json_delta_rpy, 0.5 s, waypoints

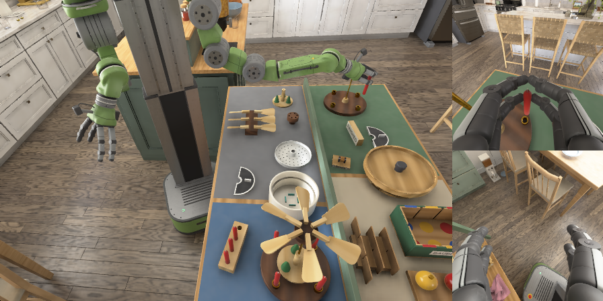R 391 -298 276, 31 -53 -79, -86 -50 0, 126, tips 18 -74 147, 18 74 147, -18 74 147, -18 -74 147. L 306 869 207, 11 89 -44, 99 -13 0, 0, tips 18 7 146, 18 -6 146, -18 -13 147, -18 13 147. Base. Camera 1105 -25 839, -68 16 -71, 31 95 -8

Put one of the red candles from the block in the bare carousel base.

{"right": {"position": {"x": 0.2, "y": -0.1, "z": 0.0}, "rotation": {"roll": 0.0, "pitch": 0.1, "yaw": 0.0}, "middle": {"middle_x": 0.0, "middle_y": -0.1, "middle_z": 0.0}}, "left": {"position": {"x": -4.2, "y": 2.5, "z": -63.2}, "rotation": {"roll": 0.4, "pitch": 0.0, "yaw": 1.0}, "thumb": {"thumb_x": 0.0, "thumb_y": -1.5, "thumb_z": -0.2}, "index": {"index_x": 0.0, "index_y": 3.2, "index_z": -1.2}, "middle": {"middle_x": 0.0, "middle_y": 7.2, "middle_z": -2.4}, "ring": {"ring_x": 0.0, "ring_y": -7.0, "ring_z": -2.2}}, "base": {"forward": 0.1, "left": 0.1, "turn_left": 0.0}}
